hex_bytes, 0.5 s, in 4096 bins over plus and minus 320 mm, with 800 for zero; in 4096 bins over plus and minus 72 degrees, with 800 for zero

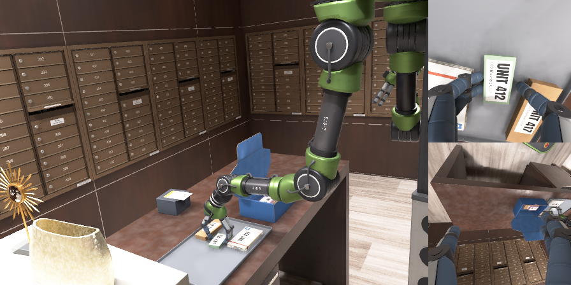R 718 311 1593, -56 83 10, -32 -11 -94, 126, tips 0 -75 146, 12 74 147, -12 74 147. L -55 700 1189, 0 100 0, -89 0 45, 51, tips 0 35 145, 12 -34 147, -12 -34 147. Base. Camera 723, -3 26 96, 100 10 0

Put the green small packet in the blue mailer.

800800800800800800000800800800800800800800800800800804805800800800C6E8007C27FA8008397FB80083A7FB800800800
